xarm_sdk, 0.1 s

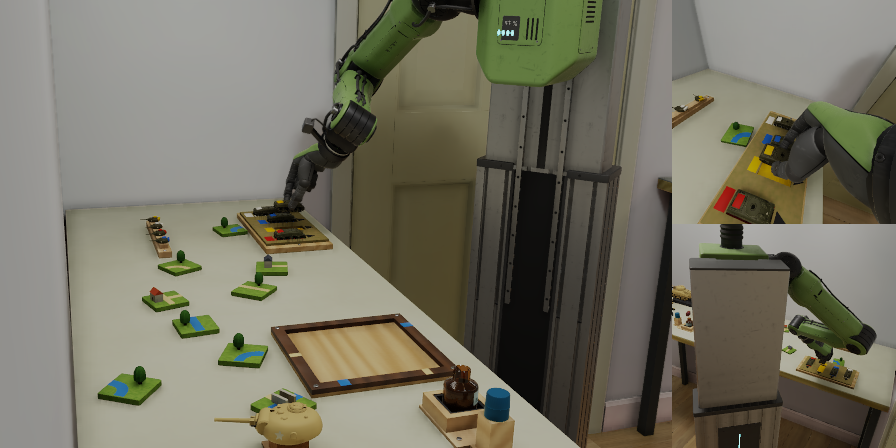R 173 -429 75, 27 -27 -92, -64 -77 4, 12, tips 16 29 124, 16 65 126, 7 45 63, -10 43 56. Base. Camera 1460 450 463, -83 -50 -27, -52 85 3
arm.set_servo_cartesian([173.0, -428.6, 75.2, 177.6, -22.4, -38.8])
arm.set_gripper_position(103)
arm.move_thumb(16.1, 28.6, 124.4)
arm.move_index(15.8, 65.5, 125.5)
arm.move_middle(6.7, 44.9, 62.6)
arm.move_ring(-10.1, 42.7, 55.7)
base.move(0.0, 0.0, 0.0)

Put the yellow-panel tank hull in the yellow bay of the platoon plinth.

arm.set_servo_cartesian([172.9, -428.6, 63.7, 178.0, -21.3, -39.0])
arm.set_gripper_position(0)
arm.move_thumb(17.0, 37.7, 122.4)
arm.move_index(16.9, 56.3, 123.3)
arm.move_middle(6.7, 45.0, 62.6)
arm.move_ring(-10.0, 42.3, 55.9)
